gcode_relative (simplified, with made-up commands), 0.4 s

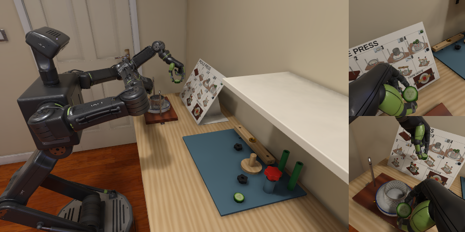R 420 167 168, -8 42 -90, 99 15 -1, 22, tips 15 20 124, 15 70 125, 6 44 72, -10 40 64, -21 39 57. L 623 200 212, -8 -42 -90, -99 16 1, 21, tips 15 -20 124, 15 -69 125, 6 -44 72, -10 -41 64, -21 -39 58. Base. Camera 331 -929 637, 20 84 -50, 97 -24 -1

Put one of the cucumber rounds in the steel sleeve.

T1 G91 G1 X48.1 Y65.5 Z-16.3 A0.1 B0.1 C15.4 S18.1
T2 G91 G1 X0.3 Y0.0 Z-0.2 A0.0 B0.0 C0.0 S17.8
